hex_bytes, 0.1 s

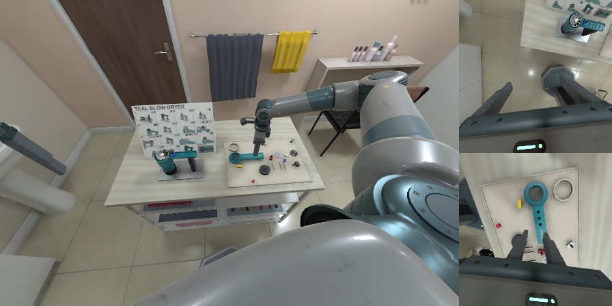R 144 641 517, 0 100 0, 22 0 97, 40. L -465 308 165, 0 100 0, 91 0 41, 128. Base. Head -24 52. Camera 1583, 0 79 61, 100 0 0

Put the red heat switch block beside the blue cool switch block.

70786A8458007F3830AF0800800800800800800000800800800800800
